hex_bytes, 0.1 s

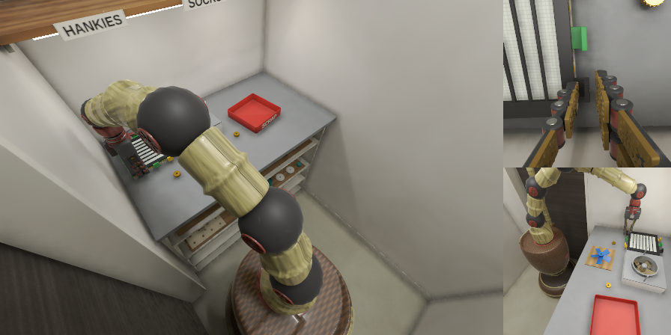R -432 659 480, 0 100 1, 66 0 -75, 20. Base. Camera 1512, 0 80 60, 100 -1 0

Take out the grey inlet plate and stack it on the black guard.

80080B7BF800800800D93800800800
